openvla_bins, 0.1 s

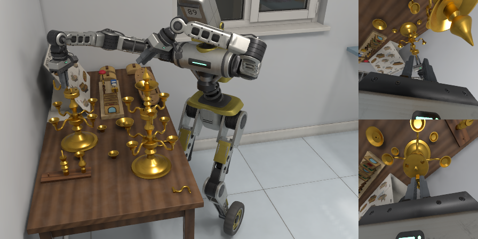R -499 -152 1619, 1 87 50, -32 47 -82, 9. L -147 -230 1454, -71 58 40, -48 2 -88, 24. Base. Camera 1743, -1 -87 -50

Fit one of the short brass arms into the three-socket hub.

128 133 131 128 128 128 0 128 128 128 128 128 128 55 128 128 128
